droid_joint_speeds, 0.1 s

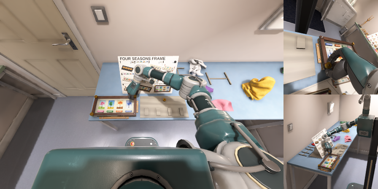R joints 59 15 -86 66 101 -77 -100, 457 55 832, 1 1 -100, -80 60 0, 30, tips 15 25 124, 23 72 126, 6 68 125, -10 40 66, -21 39 59. Torso joints 793. Base. Head 0 62. Camera 119 -2 1495, 47 0 -88, 0 -100 0

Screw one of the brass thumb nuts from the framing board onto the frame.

[0.25, -0.65, -0.44, -0.73, -0.13, -0.87, -1.67, 0.70, 0.000, 0.000, 0.000, -0.003, -0.009, -0.005, 0.000, 0.000, 0.000, 0.000, 0.000, 0.000, 0.000, 0.000, 0.000, 0.004, 0.000, 0.002, 0.01, 0.00, 0.00]
